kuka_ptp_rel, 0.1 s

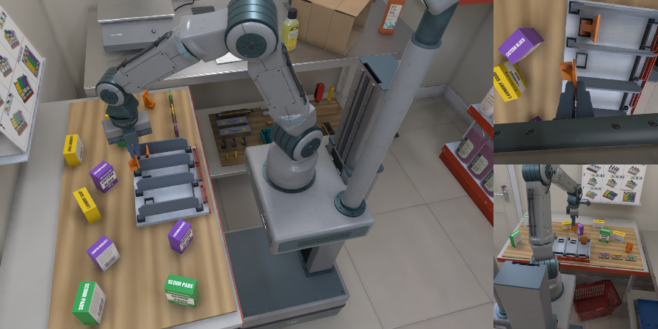R joints -21 20 -36 111 15 53 56, 499 -70 168, 0 0 -100, -98 -21 -1, 3. Torso joints 532. Base. Camera 379 640 918, -18 -62 -77, -97 23 4

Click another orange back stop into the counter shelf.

PTP_REL {A1 -0.08, A2 0.50, A3 0.00, A4 2.03, A5 1.06, A6 -2.35, A7 1.85}
GRIP(0.0)
